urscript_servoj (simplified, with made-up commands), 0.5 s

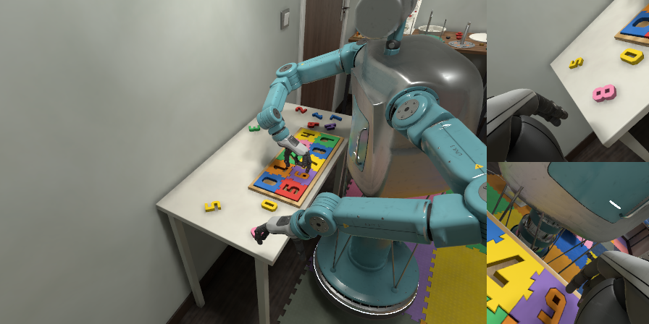R joints 79 22 -91 98 106 -75 -80, 336 -21 52, -3 1 -100, -87 49 2, 42, tips 15 8 124, 15 86 126, 6 43 74. L joints 51 98 -64 124 80 -30 1, 409 381 104, 0 1 -100, -88 48 0, 96, tips 15 12 123, 21 -106 124, 4 -106 125. Torso joints 236. Base. Camera 430 874 766, 10 -79 -61, -100 -7 -7
right: servoj([1.3723, 0.3764, -1.5855, 1.7182, 1.8510, -1.3112, -1.3882])
right: rq_move(144)
right: set_thumb([0.015, 0.008, 0.124])
right: set_index([0.015, 0.086, 0.126])
right: set_middle([0.006, 0.043, 0.074])
left: servoj([0.8847, 1.7051, -1.1148, 2.1584, 1.3984, -0.5245, 0.0259])
left: rq_move(0)
left: set_thumb([0.015, 0.012, 0.123])
left: set_index([0.021, -0.106, 0.124])
left: set_middle([0.004, -0.106, 0.125])
set_torso([0.236])
set_base([0.000, 0.000, 0.0000])

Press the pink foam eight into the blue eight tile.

right: servoj([1.3738, 0.3807, -1.5847, 1.7292, 1.8508, -1.3102, -1.3815])
right: rq_move(143)
right: set_middle([0.006, 0.044, 0.074])
left: servoj([0.8847, 1.7118, -1.1159, 2.1676, 1.3914, -0.5214, 0.0343])
set_base([-0.013, -0.002, -0.0381])
